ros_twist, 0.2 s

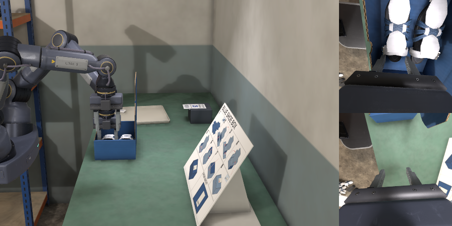R 514 -269 1000, 0 0 -100, 100 -1 0, 60. L 493 -32 844, 0 0 -100, 100 0 0, 55. Base. Camera 641 -1709 1517, 6 95 -31, 100 -6 0

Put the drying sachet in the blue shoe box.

right_twist: {linear: {x: 0.000, y: 0.000, z: 0.000}, angular: {x: 0.00, y: 0.00, z: 0.00}}
right_gripper: {position: 0.060}
left_twist: {linear: {x: 0.042, y: 0.023, z: 0.255}, angular: {x: 0.00, y: -0.01, z: -0.06}}
left_gripper: {position: 0.055}
cmd_vel: {linear: {x: 0.000, y: 0.000}, angular: {z: 0.00}}
